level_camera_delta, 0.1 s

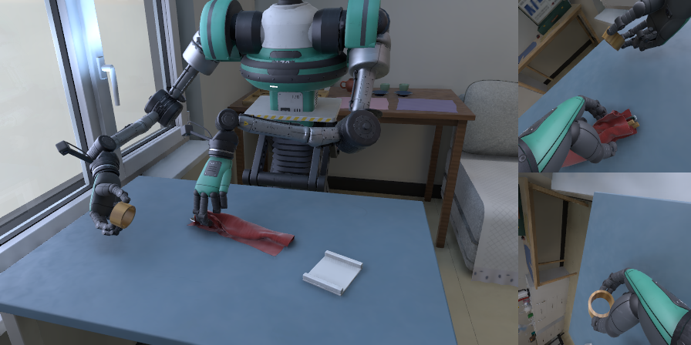R -311 390 720, 73 1 -69, -38 84 -39, 45, tips 15 15 125, 24 75 126, 6 75 125, -10 43 56, -22 42 51. L -127 442 811, 3 99 17, 35 -17 92, 44, tips 15 -18 125, 24 -77 126, 6 -76 125, -10 -40 66, -21 -39 60. Base. Camera 478, -1 39 92, 100 3 0

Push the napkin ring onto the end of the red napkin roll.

R500500500500500500485t501519497i499490498m500492498r500500500l501499501 L489482489490500502499t500500500i500502500m500501500r500500499l500500500 B500500500
